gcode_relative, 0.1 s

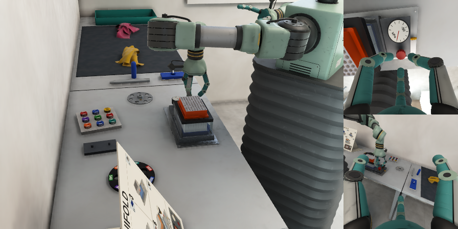R 397 -210 290, 38 92 -7, 87 -38 -30, 142, tips 0 -82 147, 71 41 147, -71 41 147. L 390 194 87, 0 0 -100, 97 -24 0, 38, tips 0 26 146, 23 -13 147, -24 -14 147. Base. Camera -301 1186 683, 54 -68 -50, -77 -64 2

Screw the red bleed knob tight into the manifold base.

T2 G91 G1 X0.4 Y-0.2 Z-7.0 A2.0 B1.7 C2.3 S37.3
